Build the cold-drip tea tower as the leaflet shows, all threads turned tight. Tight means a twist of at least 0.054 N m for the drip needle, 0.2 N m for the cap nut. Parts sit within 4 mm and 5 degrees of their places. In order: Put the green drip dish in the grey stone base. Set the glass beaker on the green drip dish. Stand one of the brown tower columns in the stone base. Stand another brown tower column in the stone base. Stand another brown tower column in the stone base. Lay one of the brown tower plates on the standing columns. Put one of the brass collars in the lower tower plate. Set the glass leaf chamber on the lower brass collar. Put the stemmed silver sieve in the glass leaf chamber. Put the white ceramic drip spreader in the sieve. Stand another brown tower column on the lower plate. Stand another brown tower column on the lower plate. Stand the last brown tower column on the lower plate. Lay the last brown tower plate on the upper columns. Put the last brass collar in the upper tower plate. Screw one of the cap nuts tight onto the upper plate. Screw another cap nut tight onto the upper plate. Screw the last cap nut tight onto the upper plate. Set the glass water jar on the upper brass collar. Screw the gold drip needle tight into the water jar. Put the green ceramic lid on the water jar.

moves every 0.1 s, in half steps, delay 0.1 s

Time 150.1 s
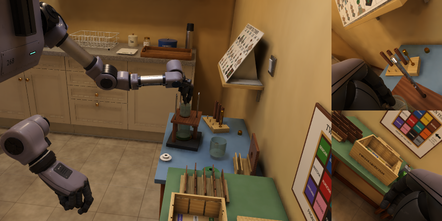C523 R446632396502600495600498491024t515527625i522566625m505566625r489540566l473538560e349615417 L534635597503600503441504419007t515466624i521447625m505442626r488457556l472460551e439594555

Lt500505500r500503506
Lt500502500m500498500r500502507l500501504
Lt500499500r500501506l500501504
Lr500501504l500501504
L498488500r500501503
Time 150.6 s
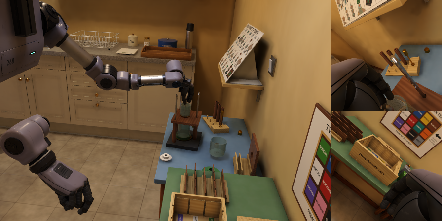C523 R446632396502600495600498491024t515527625i522566625m505566625r489540566l473538560e349615417 L534635597503600503441504419020t515471624i522437625m505436625r489460564l473462557e439594555

L498464500l500501502
L498444491t500504500i500495500m500496500r500500501
L499430479498500500500t500508500i501492500m500492500
L497432456496502499500t500510500i501489500m500489500
L493438430494504499500t500510500i501490500m500490500
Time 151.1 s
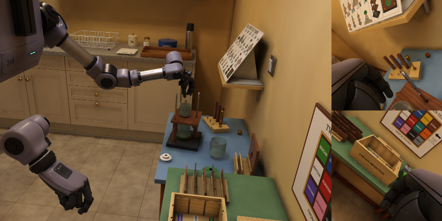C523 R446632396502600495600498491024t515527625i522566625m505566625r489540566l473538560e349615417 L533622594504600502441504419030t515476624i522431625m505431625r489460566l473463559e439594556

L486460414494506499500
L478486408496508499500
L468518414499508504500
L461548424500508508500
L456568437502506509500
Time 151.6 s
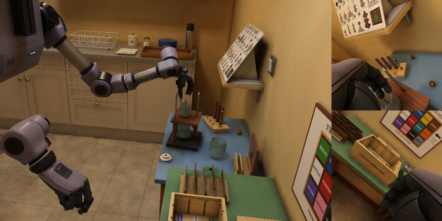C523 R446632396502600495600498491024t515527625i522566625m505566625r489540566l473538560e349615417 L527618572504600500436502423046t515484624i523422625m505423625r489460566l473463559e435600546

L452576445502504509500
L453580449502502509500
L458582454502504507500
L465588460503506505500
L471594468501508502500
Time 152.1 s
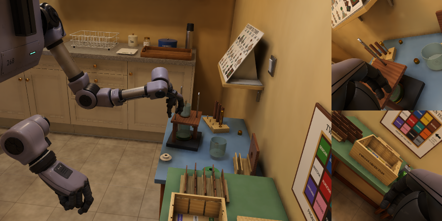C523 R446632396502600495600498491024t515527625i522566625m505566625r489540566l473538560e349615417 L515639559497600502433499426046t515484624i523422625m505422625r489460566l473463559e422609535

L480598472500510500500
L487598476499510498500
L491600479499512498500
L490598481497514495500
L489588485495512495500
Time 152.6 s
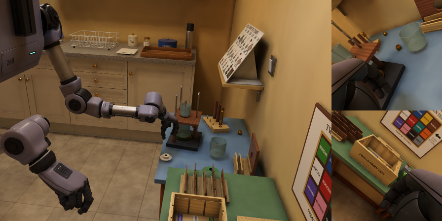C523 R446632396502600495600498491024t515527625i522566625m505566625r489540566l473538560e349615417 L511665552497600502426499433046t515484624i523422625m505422625r489460566l473463559e413613530

L490566489497510495500
L496540493499506498500
L499518498499504498500
hold
hold
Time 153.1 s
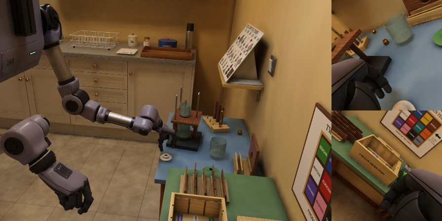C523 R446632396502600495600498491024t515527625i522566625m505566625r489540566l473538560e349615417 L509678550500600500422500438046t515484624i523422625m505422625r489460566l473463559e410614530

hold
L500524500500498500500
L498550500
L498554500
L498544500
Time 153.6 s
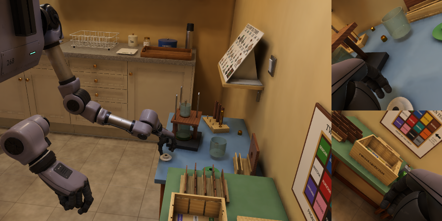C523 R446632396502600495600498491024t515527625i522566625m505566625r489540566l473538560e349615417 L509684550500600500422500437046t515484624i523422625m505422625r489460566l473463559e411614530

L500526500
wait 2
Lt500498500i500501500m500501500
Lt500494500i500504500m500505500
hold
Li500504500m500505500
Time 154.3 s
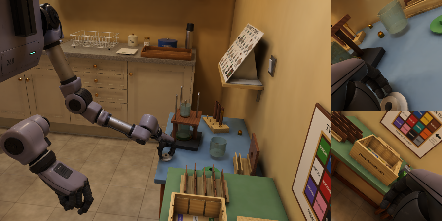C523 R446632396502600495600498491024t515527625i522566625m505566625r489540566l473538560e349615417 L509689550500600500422500437043t515482624i523424625m505424625r489460566l473463559e413613530

Lt500497500i500504500m500504500
Lt500497500i500504500m500504500
Lt500497500i500504500m500504500
Lt500497500i500504500m500504500
Lt500500501i500504500m500500501
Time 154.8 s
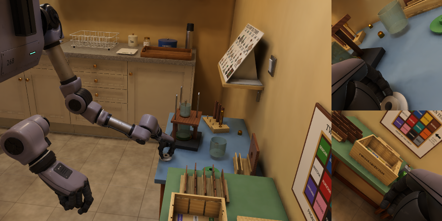C523 R446632396502600495600498491024t515527625i522566625m505566625r489540566l473538560e349615417 L509689550500600500422500437030t515476624i523430625m505431625r489460566l473463559e413613530

Li500499500m500501500
Lt500494499i500501500m500503499r500500499l500500499
Lt501488497i500504499m500505498r500500497l500500498
L500498500t501487497i500506499m500505498l500500497
L500484500t501487497i499507499m500508498r500500497
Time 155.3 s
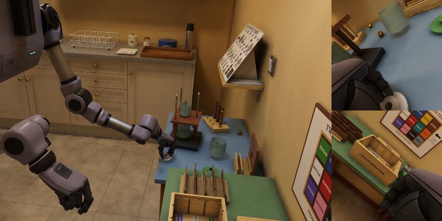C523 R446632396502600495600498491024t515527625i522566625m505566625r489540566l473538560e349615417 L509689550500600500422500437028t515474624i522431625m505432625r489460564l473463558e413613530

L502470500i499508498r500500497l500500498
L502464500l500500498
L502468500t501486496r500500497l500500498
L500480500r500499497l500500498
Ll500499498
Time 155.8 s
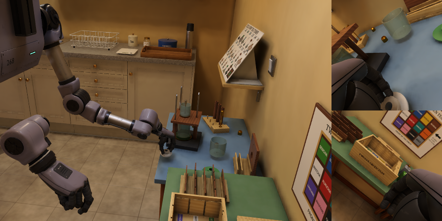C523 R446632396502600495600498491024t515527625i522566625m505566625r489540566l473538560e349615417 L509681550500600500422500437027t515475624i522432625m505433626r489460560l473463555e411614530

Lr500499498l500499498
hold
L502496500r500499498l500499498
L507474504500498500500
L513448507500496500500
L518422511500494498500
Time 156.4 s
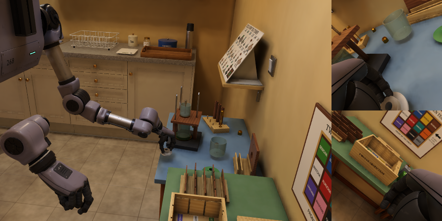C523 R446632396502600495600498491024t515527625i522566625m505566625r489540566l473538560e349615417 L510679550500600500423500437027t515475624i522432625m505433626r488458556l473461551e411614530

L520408511500494498500r500499499l500499500
L520400511500496500500
L519398513498496500500
L518398517
L519400521498498501500
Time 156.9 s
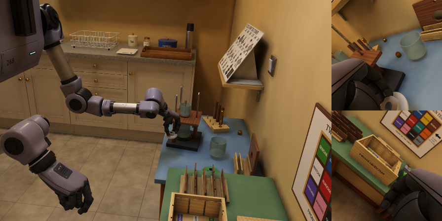C523 R446632396502600495600498491024t515527625i522566625m505566625r489540566l473538560e349615417 L515655553502600500426501433027t515475624i522432625m505433626r488457555l472460551e414613532

L524402527498498501500
L529406532498498501500
L535410542498498501500
L537414550500498502500
L535422558501496502500
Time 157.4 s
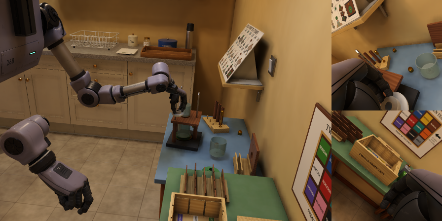C523 R446632396502600495600498491024t515527625i522566625m505566625r489540566l473538560e349615417 L522629561501600497427499432027t515474624i522432625m505433626r488457555l472460551e426607539

L533426566501492502500
L529434573503490503500
L523442580508488502500
L517462589508486502500
L514482594508482500500
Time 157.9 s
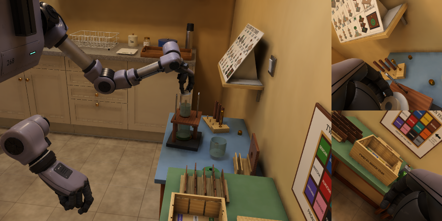C523 R446632396502600495600498491024t515527625i522566625m505566625r489540566l473538560e349615417 L530611579499600500432499427027t515474624i522432625m505433626r488457555l472460551e439595550

L514508584505484497500
L513528565501488496500
L507540537
L503538513500498498500
L500526498
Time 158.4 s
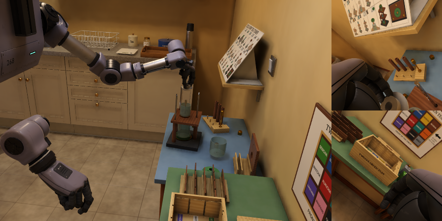C523 R446632396502600495600498491024t515527625i522566625m505566625r489540566l473538560e349615417 L533613598500600503441502419027t515474624i522432625m505433626r488457555l472460551e442589558

hold
hold
hold
L500508500
L500514500
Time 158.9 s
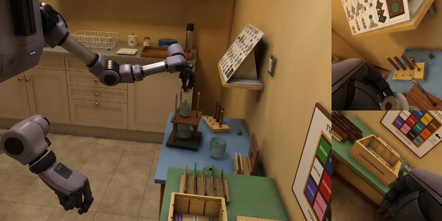C523 R446632396502600495600498491024t515527625i522566625m505566625r489540566l473538560e349615417 L533617598500600503441502419027t515474624i522432625m505433626r488457555l472460551e442590558

L500518500
L500518500
L502518500
L502518500
L500516500
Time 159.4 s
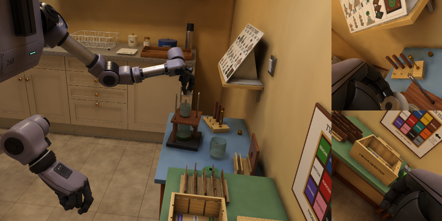C523 R446632396502600495600498491024t515527625i522566625m505566625r489540566l473538560e349615417 L533621598500600503441502419027t515474624i522432625m505433626r488457555l472460551e441591557

L500518500
L500518500
L500518500
L500520500
L500518498
